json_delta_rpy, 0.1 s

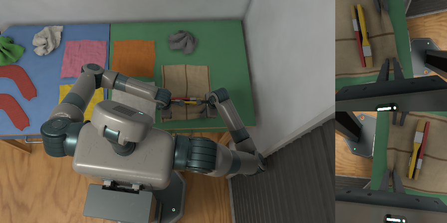R 422 -283 835, -3 21 -98, 99 14 0, 12. L 394 -104 835, 2 -13 -99, -99 -13 0, 14. Base. Camera -131 -153 2357, 34 4 -94, 13 -99 1

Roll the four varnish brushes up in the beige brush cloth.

{"right": {"position": {"x": 1.1, "y": 0.0, "z": 0.0}, "grip": 0.07}, "left": {"position": {"x": 1.3, "y": 0.0, "z": -0.9}, "grip": 0.08}}
